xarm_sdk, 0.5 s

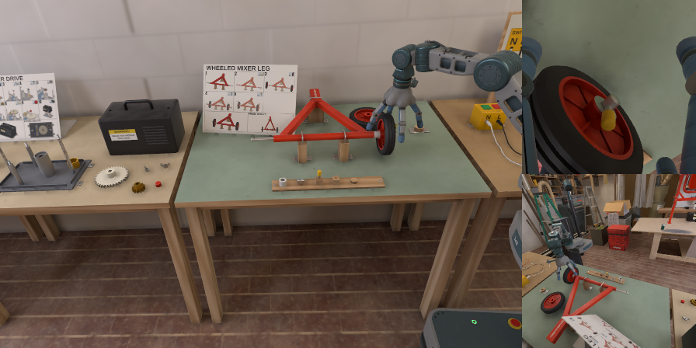R 421 -515 136, 0 0 -100, -7 100 0, 160, tips 0 -93 157, 93 0 157, 0 92 158, -93 0 157. Base. Camera 756 777 875, 11 -79 -60, -99 -9 -6
arm.set_servo_cartesian([421.0, -514.6, 135.8, 179.8, 0.2, -176.0])
arm.set_gripper_position(850)
arm.move_thumb(0.0, -93.2, 157.5)
arm.move_index(93.5, 0.0, 157.2)
arm.move_middle(0.0, 92.0, 158.3)
arm.move_ring(-93.4, 0.0, 157.5)
base.move(0.0, 0.0, 0.0)

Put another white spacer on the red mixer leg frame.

arm.set_servo_cartesian([416.4, -514.8, 171.2, 179.8, 0.2, -176.0])
arm.move_thumb(0.0, -93.9, 157.1)
arm.move_index(93.6, 0.0, 157.1)
arm.move_middle(0.0, 94.0, 157.6)
arm.move_ring(-93.5, 0.0, 157.4)
